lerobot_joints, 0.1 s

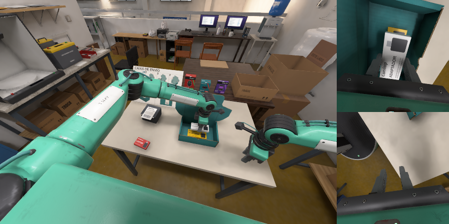R joints 111 60 -125 134 86 -71 0, 409 -268 178, -1 0 -100, 94 -34 -1, 30. L joints 88 4 -108 78 92 -71 -14, 588 -73 97, 0 0 -100, -100 -3 0, 48. Torso joints 746. Base. Camera 134 17 677, 67 16 -73, 24 -97 0
{"right_j1.pos": 111.0, "right_j2.pos": 60.4, "right_j3.pos": -125.2, "right_j4.pos": 133.6, "right_j5.pos": 86.2, "right_j6.pos": -70.9, "right_j7.pos": 0.3, "right_grip.pos": 27, "left_j1.pos": 87.9, "left_j2.pos": 4.2, "left_j3.pos": -108.4, "left_j4.pos": 78.4, "left_j5.pos": 91.8, "left_j6.pos": -71.4, "left_j7.pos": -13.8, "left_grip.pos": 44, "t1.pos": 746.1, "forward.pos": 0.0, "left.pos": 0.0, "turn_left.pos": 0.0}

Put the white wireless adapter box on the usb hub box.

{"right_j1.pos": 110.2, "right_j2.pos": 60.2, "right_j3.pos": -125.6, "right_j4.pos": 133.4, "right_j5.pos": 85.3, "right_j6.pos": -70.3, "right_j7.pos": 0.5, "right_grip.pos": 27, "left_j1.pos": 85.1, "left_j2.pos": 3.4, "left_j3.pos": -110.0, "left_j4.pos": 76.5, "left_j5.pos": 89.9, "left_j6.pos": -69.2, "left_j7.pos": -14.1, "left_grip.pos": 35, "t1.pos": 752.1, "forward.pos": -0.1, "left.pos": 0.0, "turn_left.pos": 0.0}
